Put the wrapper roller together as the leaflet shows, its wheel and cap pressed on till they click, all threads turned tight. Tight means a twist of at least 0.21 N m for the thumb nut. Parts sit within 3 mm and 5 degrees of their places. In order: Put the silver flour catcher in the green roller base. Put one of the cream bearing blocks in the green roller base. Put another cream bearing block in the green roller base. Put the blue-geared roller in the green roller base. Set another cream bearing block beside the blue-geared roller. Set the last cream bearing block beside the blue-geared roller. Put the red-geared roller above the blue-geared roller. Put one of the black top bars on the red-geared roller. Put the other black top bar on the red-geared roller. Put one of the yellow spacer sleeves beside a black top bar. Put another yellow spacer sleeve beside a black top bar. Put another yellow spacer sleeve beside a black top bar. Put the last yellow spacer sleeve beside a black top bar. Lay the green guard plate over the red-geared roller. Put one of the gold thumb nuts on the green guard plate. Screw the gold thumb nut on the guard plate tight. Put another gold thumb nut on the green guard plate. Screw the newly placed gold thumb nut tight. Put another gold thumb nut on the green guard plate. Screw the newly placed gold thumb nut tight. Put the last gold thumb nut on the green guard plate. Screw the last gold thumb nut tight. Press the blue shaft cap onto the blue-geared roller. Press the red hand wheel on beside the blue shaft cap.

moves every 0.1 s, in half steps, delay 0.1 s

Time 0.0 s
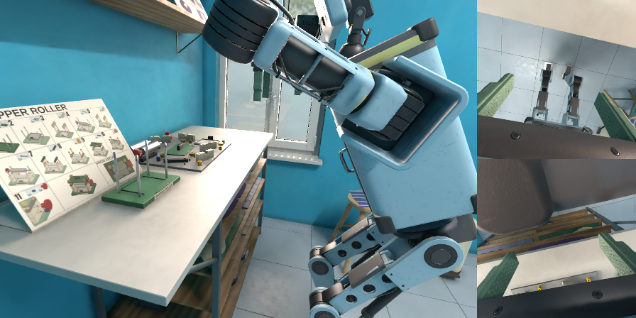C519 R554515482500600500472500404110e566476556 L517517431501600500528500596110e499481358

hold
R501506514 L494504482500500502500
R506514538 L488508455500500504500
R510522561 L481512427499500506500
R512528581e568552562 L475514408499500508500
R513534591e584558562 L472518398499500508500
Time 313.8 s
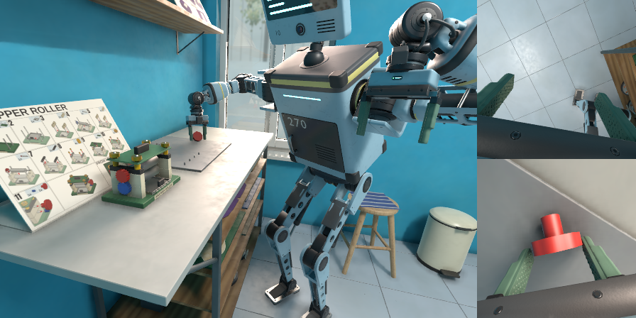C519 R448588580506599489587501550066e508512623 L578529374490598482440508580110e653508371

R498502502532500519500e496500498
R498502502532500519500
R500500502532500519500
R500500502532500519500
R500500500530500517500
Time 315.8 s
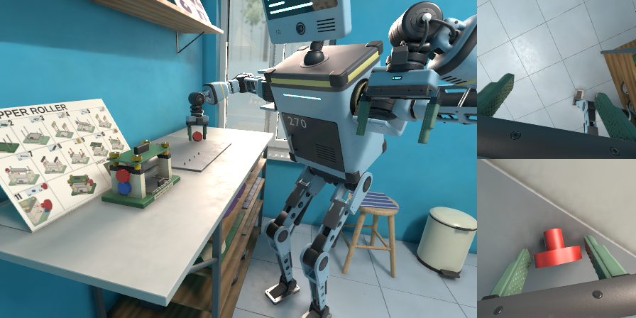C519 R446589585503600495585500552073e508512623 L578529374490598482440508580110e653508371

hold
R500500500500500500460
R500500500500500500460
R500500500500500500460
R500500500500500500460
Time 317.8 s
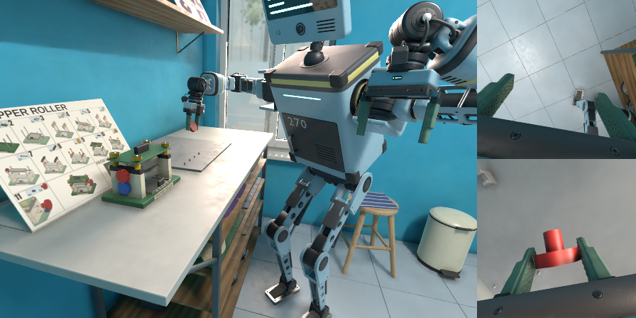C519 R444568553489599489542515590055e499513619 L578529374490598482440508580110e653508371

R495488430497466512500
R498488432497466512500
R498488432497464512500
R495488430497464514500
R497488430497466512500
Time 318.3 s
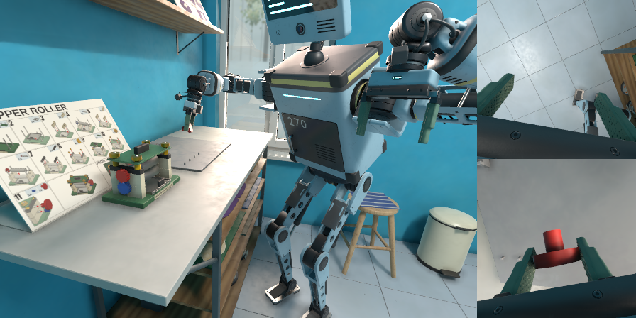C519 R442565534482597482507520598055e489514613 L578529374490598482440508580110e653508371

R497488430499466512500
R497488430497464512500
R498488432497464512500
R498486432497466514500
R497486430497466514500
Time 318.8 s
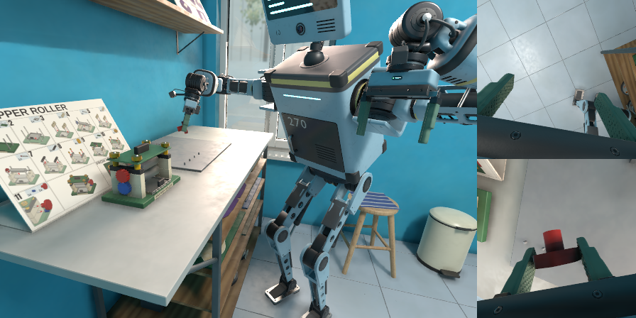C519 R441562515478594473472520594055e478516603 L578529374490598482440508580110e653508371

R497488430497464512500e466498459
R497488430497464512500
R497486430497466512500
R500488432499466512500
R500488432497464512500
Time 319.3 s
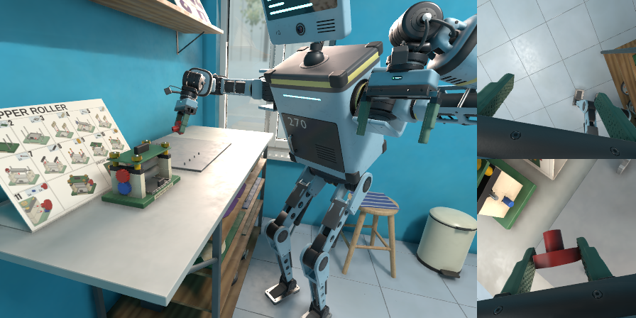C519 R440559496478591464441517579055e469516591 L578529374490598482440508580110e653508371

R499488430497464512500
R499488430497466512500
R499488430497466514500
R500488432497464514500
R502488432497464512500e481494446
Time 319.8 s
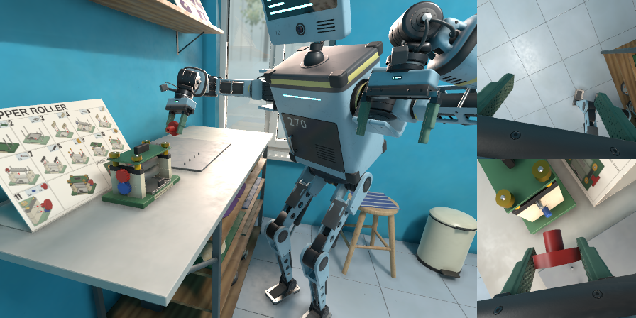C519 R439555477481588456416509554055e461517578 L578529374490598482440508580110e653508371

R502488432497466512500
R500490436497468512500
R499504452499476508500
R499518472498486504500
R499516488498494502500
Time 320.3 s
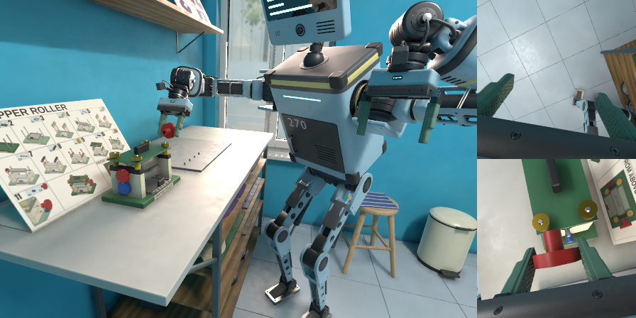C519 R439555461486585450404501529055e457517564 L578529374490598482440508580110e652509371

hold
hold
hold
R497516506
R491536515
R484556522500498500500
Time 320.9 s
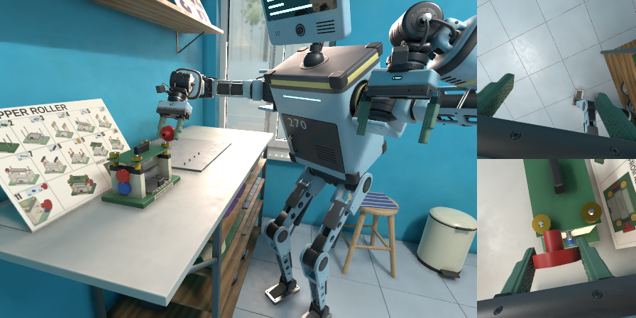C519 R439557460486585449404500527055e457518564 L578529374490598482440508580110e652509371

R482566524
R486566517
R491554507
R494536497e499504492
R497520490e499502490
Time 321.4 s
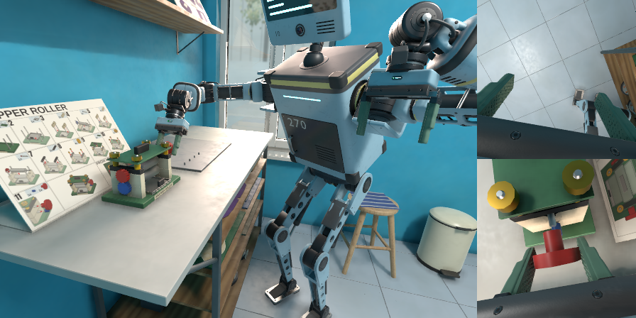C519 R435573465487585449403501526054e458525568 L578529374490598482440508580110e652509371

R497508490
R499504492
R497498490
R497498490
R497498490
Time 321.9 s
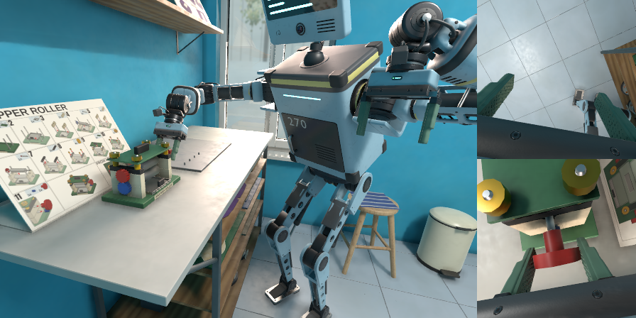C519 R434576462487585449403500526055e458525565 L578529374490598482440508580110e653508371

R499500492
R499500494
hold
hold
hold
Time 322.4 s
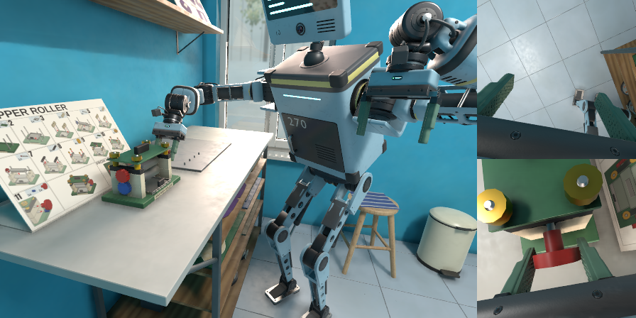C519 R434576461487585449403500526055e458525563 L578529374490598482440508580110e653508371

R499500494
R497500488
R496500484
R496500484
R496500482
R494500478
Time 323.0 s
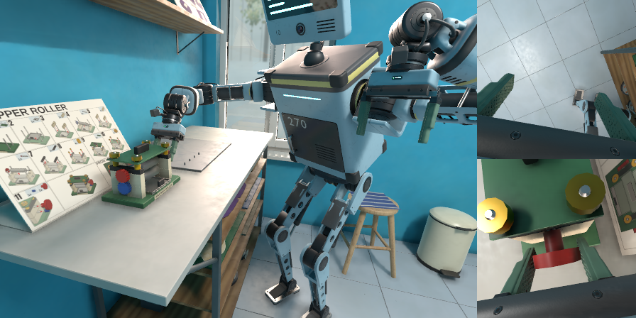C519 R433576459487585450403501526054e457526561 L578529374490598482440508580110e653508371

R494500476498500502500
R494500474
R493502473
R493502471
hold
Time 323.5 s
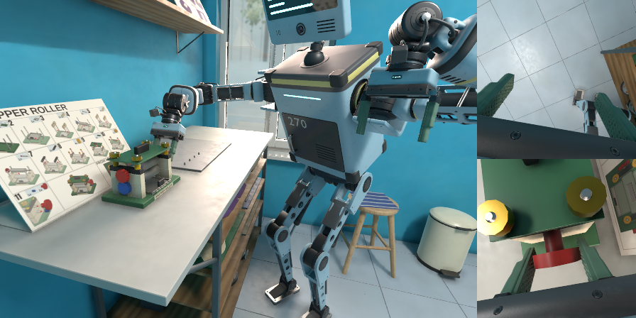C519 R433576459487586451403500526054e457525559 L578529375489598482440508580110e652508371

hold
R496502478
R497502486
R499502492
R502502498
R502502502
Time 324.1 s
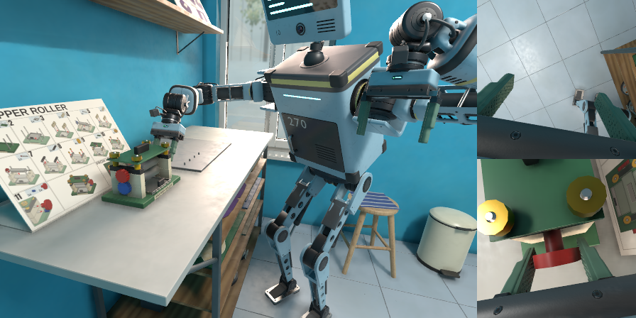C519 R433576459487586451403500526055e457525560 L578529374490598482440508580110e653508371

R503502506
hold
R503502506
R502502504
hold
hold
